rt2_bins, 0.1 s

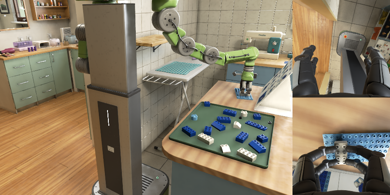R 525 -560 28, 1 0 -100, 96 28 1, 19, tips 18 -18 130, 18 18 130, -18 16 130, -18 -17 130. L 193 199 78, 0 0 -100, 18 -98 0, 126, tips 18 74 147, 18 -74 147, -18 -74 147, -18 74 147. Base. Camera -951 -738 549, 78 50 -38, 53 -85 -1

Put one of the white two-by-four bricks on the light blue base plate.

0 129 128 126 128 128 128 246 128 128 128 128 128 128 128 128 128 128 128 128 128 128 128 128 128 128 0 128 128 128 128 128 128 128 128 128 128 128 128 128 128 128
